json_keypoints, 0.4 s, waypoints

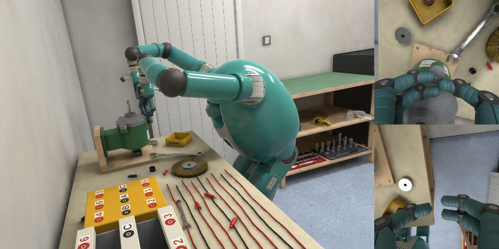R 462 -260 1015, -1 0 -100, -4 -100 0, 13, tips 0 -16 130, 12 14 131, -12 14 131. L 464 10 985, 12 -1 -99, -27 96 -4, 0, tips 0 11 129, 12 -11 131, -12 -1 128. Base. Camera 577 1176 1282, -23 -93 -29, -96 27 -12
{"right": {"points": [462.7, -259.9, 1134.6, 462.3, -243.9, 1014.6, 460.9, -276.9, 1014.7], "thumb": [0.0, -15.8, 129.6], "index": [11.5, 14.4, 130.5], "middle": [-11.5, 14.4, 130.6]}, "left": {"points": [449.0, 11.1, 1104.6, 460.9, 20.1, 985.1, 466.2, 0.8, 985.8], "thumb": [0.0, 10.9, 129.3], "index": [11.5, -10.7, 131.3], "middle": [-11.5, -1.4, 128.0]}, "base": [0.0, 0.0, 0.000]}

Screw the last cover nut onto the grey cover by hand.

{"right": {"points": [463.1, -259.7, 1134.4, 462.6, -243.6, 1014.3, 461.3, -276.9, 1014.5], "thumb": [0.0, -15.1, 128.8], "index": [11.5, 14.7, 130.7], "middle": [-11.5, 13.7, 130.6]}, "left": {"points": [450.4, 11.6, 1103.8, 460.4, 27.4, 984.1, 469.8, -5.4, 985.4], "thumb": [0.0, 15.6, 129.3], "index": [11.5, -18.3, 130.2], "middle": [-11.5, -14.3, 130.1]}, "base": [-0.1, 0.0, 0.000]}
